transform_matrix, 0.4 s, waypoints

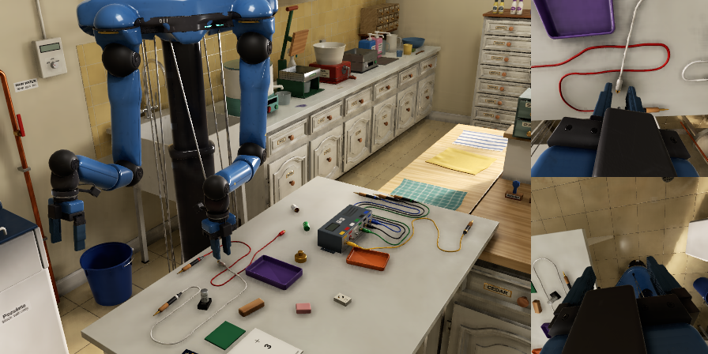R 406 -438 182, 18 -12 -98, -76 -64 -6, 94. L 401 -7 51, 0 1 -100, 37 -93 -1, 28. Base. Camera 1769 -247 918, -88 25 -41, 29 96 -3
right matrix: 0.618 -0.765 0.182 0.406 -0.757 -0.641 -0.124 -0.438 0.211 -0.061 -0.975 0.182; gripper: 0.094
left matrix: 0.928 0.372 0.001 0.401 0.372 -0.928 0.010 -0.007 0.005 -0.009 -1.000 0.051; gripper: 0.028
base: 0.000 0.000 0.000

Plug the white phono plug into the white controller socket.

right matrix: 0.618 -0.765 0.182 0.406 -0.757 -0.641 -0.124 -0.438 0.212 -0.061 -0.975 0.182
left matrix: 0.922 0.388 0.002 0.398 0.388 -0.922 0.005 -0.008 0.003 -0.004 -1.000 0.014
